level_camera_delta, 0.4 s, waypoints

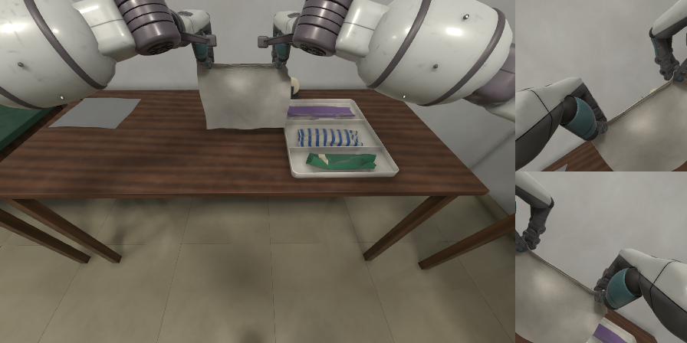R 62 214 618, -7 86 51, -10 -51 85, 0, tips 22 49 153, 31 63 155, 6 59 154. L -140 212 616, 5 86 51, -9 51 -85, 0, tips 21 -46 153, 26 -61 154, 6 -58 153. Base. Head 0 49. Camera 1321, 0 75 66, 100 0 0

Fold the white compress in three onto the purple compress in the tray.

R540490530500500500501t500510497i499491497m500497499 L540490530500500500500t503477492i503517493m501505498 B500500500 E500500
